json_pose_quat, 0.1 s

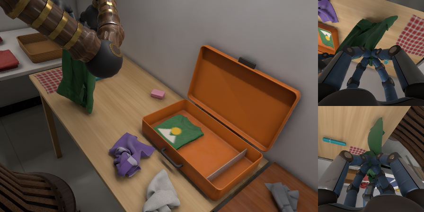R 536 65 365, -15 22 -96, -93 31 22, 11, tips 0 -16 175, 12 1 173, -2 15 174, -13 -2 173. L 461 174 365, 16 -23 -96, -85 46 -25, 8, tips 0 15 176, 14 2 174, 3 -13 175, -12 0 174. Base. Camera 101 -931 850, 52 59 -61, 79 -61 8
{"right": {"position": [0.536, 0.065, 0.365], "rotation": [0.003, -0.573, 0.808, 0.137], "gripper": 0.011, "thumb": [0.000, -0.016, 0.175], "index": [0.012, 0.001, 0.173], "middle": [-0.002, 0.015, 0.174], "ring": [-0.013, -0.002, 0.173]}, "left": {"position": [0.461, 0.174, 0.365], "rotation": [0.011, -0.501, 0.854, -0.138], "gripper": 0.008, "thumb": [0.000, 0.015, 0.176], "index": [0.014, 0.002, 0.174], "middle": [0.003, -0.013, 0.175], "ring": [-0.012, 0.000, 0.174]}, "base": [0.000, 0.000, 0.000]}

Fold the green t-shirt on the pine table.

{"right": {"position": [0.553, 0.064, 0.346], "rotation": [0.019, -0.559, 0.817, 0.139], "gripper": 0.000, "thumb": [0.000, -0.001, 0.166], "index": [-0.007, 0.000, 0.160], "middle": [0.000, -0.006, 0.160], "ring": [0.007, 0.000, 0.160]}, "left": {"position": [0.481, 0.176, 0.346], "rotation": [0.022, -0.485, 0.863, -0.139], "gripper": 0.000, "thumb": [0.000, -0.001, 0.165], "index": [-0.008, 0.000, 0.159], "middle": [0.000, 0.010, 0.159], "ring": [0.010, 0.000, 0.160]}, "base": [0.000, 0.000, -0.001]}
